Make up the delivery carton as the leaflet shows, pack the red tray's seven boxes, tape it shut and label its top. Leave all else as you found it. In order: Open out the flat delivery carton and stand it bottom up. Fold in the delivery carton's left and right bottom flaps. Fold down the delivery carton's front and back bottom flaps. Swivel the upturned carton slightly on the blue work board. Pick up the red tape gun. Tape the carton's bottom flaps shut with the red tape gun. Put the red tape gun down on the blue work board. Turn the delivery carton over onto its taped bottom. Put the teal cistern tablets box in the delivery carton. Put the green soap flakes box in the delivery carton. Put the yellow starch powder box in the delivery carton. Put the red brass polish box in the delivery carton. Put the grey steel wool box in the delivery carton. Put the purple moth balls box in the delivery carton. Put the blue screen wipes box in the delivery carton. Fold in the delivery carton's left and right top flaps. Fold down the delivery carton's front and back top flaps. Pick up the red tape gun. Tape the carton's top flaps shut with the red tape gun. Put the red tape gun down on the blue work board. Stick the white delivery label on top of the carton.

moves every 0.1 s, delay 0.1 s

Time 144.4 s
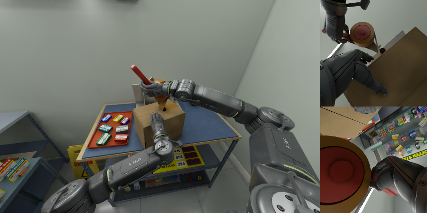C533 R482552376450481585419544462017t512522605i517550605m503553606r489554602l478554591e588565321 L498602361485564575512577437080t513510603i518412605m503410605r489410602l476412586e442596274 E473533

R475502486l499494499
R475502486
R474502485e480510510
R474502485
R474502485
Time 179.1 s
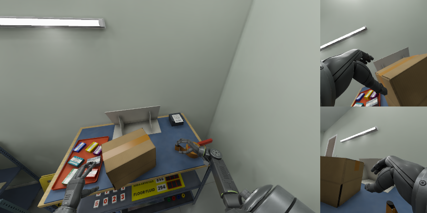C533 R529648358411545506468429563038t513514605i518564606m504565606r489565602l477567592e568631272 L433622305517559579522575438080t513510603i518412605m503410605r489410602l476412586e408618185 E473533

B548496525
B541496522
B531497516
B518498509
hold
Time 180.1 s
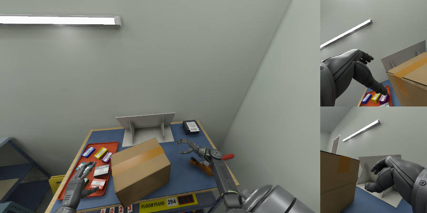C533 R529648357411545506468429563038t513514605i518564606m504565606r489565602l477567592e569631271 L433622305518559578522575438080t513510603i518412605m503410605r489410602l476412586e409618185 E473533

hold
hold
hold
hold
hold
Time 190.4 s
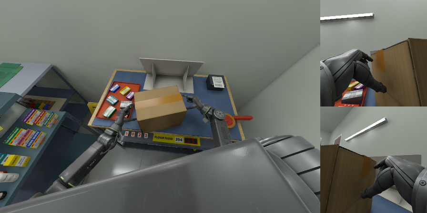C558 R536639346415545526483429569053t513495604i513582606m505537562r491533555l482533550e571625248 L461639328563545563518571431054t513506604i513415605m505463563r492466556l482467550e406614222 E486558

hold
R499499498507500502500e498501501 L499500497507501502500
R498500496512500503500e496501502 L499501497512501503500
R494500496511500502500e497501501 L503501498511500503500
R491500496506500501500e499500499 L508500500
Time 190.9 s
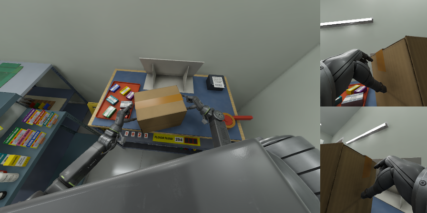C558 R535639346414541530485423562053t513495604i513582606m505537562r491533555l482533550e570625249 L461639327563541566515577438054t513506604i513415605m505463563r492466556l482467550e405614223 E486558

R490500496e500500498 L511499501
R492499496 L509498501
R495495498 L506494500
R496490499499499500500t501499500i501502499 L504490499499501499500
R496486501492496501500t503499500 L502486499493502496500t503499501
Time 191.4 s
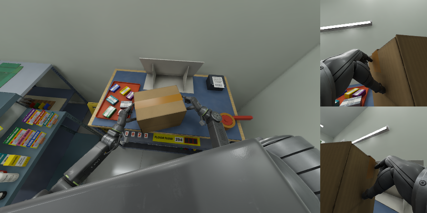C558 R533638345414540531485421560053t510495604i511582606m505537562r491533555l482533550e570625247 L464638328562540567515578440054t510506604i511415605m505463563r492466556l482467550e407615223 E486558

R496483502484493501500i503503499 L501484499486504492500t504499501
R496483503477491502500t504499501 L500483499481505488500t505499501i503501501
R495484504472490502500t505500501i504504499 L500484498477505485500t506499501i504501501
R495487504469489503500t506500500i504505498 L499487498474505482500
R494491505466489504500t505500500i503503499 L499490498472505480500
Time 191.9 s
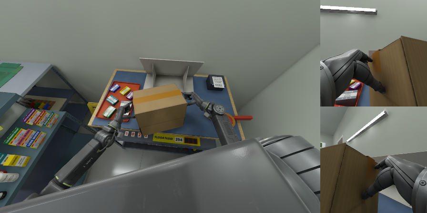C558 R531631346410544505478446581053t510495605i511583606m505537562r491533555l482533550e584620253 L463631327574545551523554419054t510506604i511415605m505463563r492466556l482467550e403612221 E486558

R493496505463490505500t503506501i502496501m500500499 L499495498471504478500t504494502i502506502m500500499r500500499l500500499
R493502505460491505500t502511502i501490502m500500497r500500498l500500498 L500501498469502476500t503489502i501512502m500500497r500500497l501500498
R493508504458493505500t502515502i501488502l501500498 L500508497468500473500t503485503i501515503
R492513503456495505500t503511502i502491502m500500497r500500497e513484532 L500512496467498471500m500500497l501500498
R492516502454497505500t503507501i502495501m500500497l501500498 L500515495466496470500t505487502i503511502m500500497r500500498l501500498
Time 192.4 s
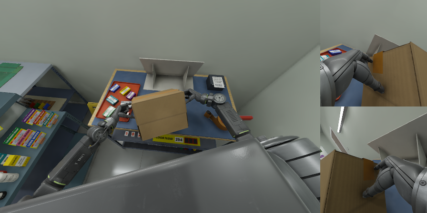C558 R530632348409529471469499595044t509500605i511577607m505537559r492533553l483533548e594612267 L462632325590531531532500405050t507504605i510419606m505463560r492466553l482467548e403612221 E486558

R491517502453499504500t504503501i502498501r500500498 L501517495465494469500i503511502r500500498
R491517501452502503500t504501501i502500500m500500497r500500498l500500498 L502518494464491469500m500500497r500500498l500500498
R490517500452504502500t504500501i502501500r500500498 L502517493463488469500
R490516499452507500500r500501499l500501499 L503517492463485469500t504490502i501508501m500500498r500500498l500500498
R490516498452509498500t503504500i501497500r500501499 L503516492463483470500t504493502i501505501m501500498r500500498
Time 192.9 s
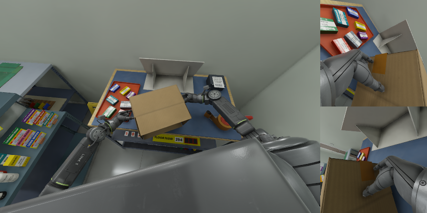C558 R528639349406499465472562573044t511500606i512577607m505537555r492533550l482533545e596607277 L461639323594503535529437428048t509503605i512421606m505463556r492466550l482467545e408615218 E486558

R490515497453511495500t502508501i501493501m500500499r500501499l500501499 L504516492463482472500t503495501i501503500m501500498l500499498
R490514498454513493500t501510501i500492501r500501498l500501498 L504515492463481474500t503497500i501501500r500499499l500499499
R489513498457514490500t501509501i500494501m500501498 L505514493463480476500m500500501l500499500
R489513497459515488500t501507501i500497500r500501498 L505514493463479478500t501497500r500499501
R489512497462514485500t500505500 L505513494464479481500t500498501i500499500m500500502l500500502
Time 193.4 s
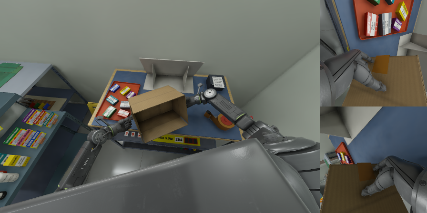C558 R526645350401492485489596525044t514501606i513576607m505538554r492535548l482535543e597603282 L460645320580494560511404475049t513503605i513420606m506463555r492466549l482466544e415618214 E486558

R489511497464514484500t499504500i500498500e500486520 L506512494464480483500t499500501i500499500m500500503r500500502
R489512498467513483500t498503500i499499500r500501499 L505512496466482485500i500498500r500500502l500501502
R489513498470512482500t497502500i499501499 L505513497467483487500t497501499m500500503r500500502l500501502
R489514499473511482500t497500500i499502499m500499501r500500501l500500501e488492524 L505514497469485489500t497499500i499501500r500500502
R489513499475510482500t496498500i498504499m500499503r500499502 L505514497471486491500t497495501i499505501r500500501e509505518
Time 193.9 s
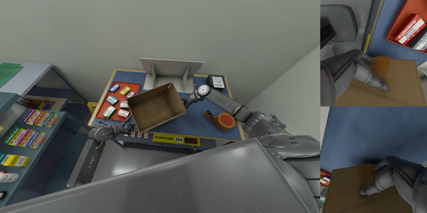C558 R523652351401516505514595474044t517501606i514576607m505538553r492536547l482535543e597598290 L459652318560513579486405526049t517503605i514418606m506463559r492466552l482467547e423622215 E486558

R490514499478508483500t496497500i498504499r500499503l500499502 L505515498474488492500t496493501i498507501m500500498r500499498l501499498e497501520
R491514498482507484500t496496499i498505499m500500504r500499503l501499503 L504515499477490493500t496495501i498505501r500500498e488497522
R492513498488504489500t496499499i498501499 L503514500485493495500t495493500i498509501m500500497r500500498e490497517
R493512498t495501500i498497500 L502512500t496492501i499511502r500500498l500500499
R498508499t495499500i498499500m500500501r500500501l500500501 L500508498498499499500t495497500i498507501m499500500r499500500l501500500
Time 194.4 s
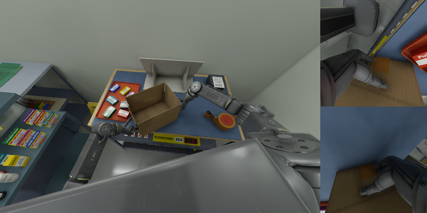C558 R522660352409541509530579447048t517498605i515580606m505537558r492534551l482534547e590596298 L460660317549535580470421553046t517500606i515419607m506463556r492465550l482466545e421622221 E486558

R502505500t496495499i498505499m500500503r500500502l500500501 L497504496t496505499i498497499m499500504r500501503l500501503
R509501504t497492498i498510497m500500504r500500504l500500502 L490500494t496511497i498490497m500500505r500500504
R514497508t498492498i499509497 L484497491t498511497i499487496m500500505r500500502
R513496507t499495498m500500502e502494504 L486496492r500500502l500500501
Rl500500501 Li500496498l500500501
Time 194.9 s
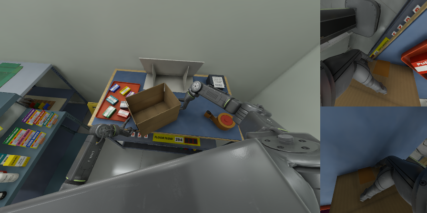C558 R526660354409540508530579446061t513490603i513589604m505537562r492534555l482534549e589596299 L455660315549535580470421553058t513510603i513414605m505463562r492466553l482467548e418621219 E486558

Lt500501500r500500502l500500502
hold
R500499499l500499501 Lr500500501
hold
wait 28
L482490479
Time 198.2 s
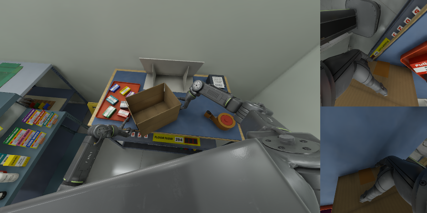C558 R526660354409541508530579446062t513489603i513589604m505537562r492534555l482533550e589595300 L455660315549535580470421553059t513511603i513415605m505463562r492466555l482467550e418620219 E486558

L464481460e465476463
L452474447e452461451
L452473447
L467480463
L485490482
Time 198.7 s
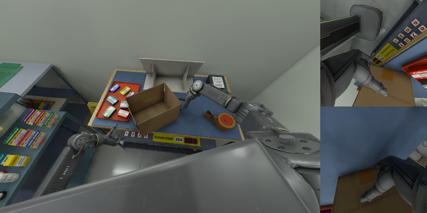C558 R527660354409541508530579446062t513489603i513589604m505537562r492534555l482533550e589595300 L439652297549535580470421553059t513511603i513415605m505463562r492466555l482467550e402607201 E486558

hold
hold
hold
hold
B501501499
